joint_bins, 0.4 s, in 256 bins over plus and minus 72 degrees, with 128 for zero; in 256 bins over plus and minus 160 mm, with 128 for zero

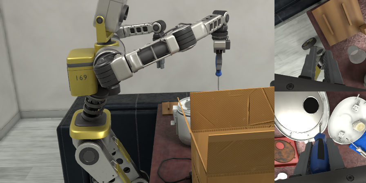R joints 110 -1 -100 52 -66 94 65, 514 24 328, -2 1 -100, 20 98 0, 24. L joints 96 96 -87 127 96 -98 74, 291 390 243, -1 0 -100, 69 -73 0, 15. Torso joints 396. Base. Camera 128 -1618 817, 1 94 -33, 100 -4 -7

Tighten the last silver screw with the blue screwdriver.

126 130 132 130 124 129 43 0 128 128 128 128 128 128 128 34 127 128 128 128
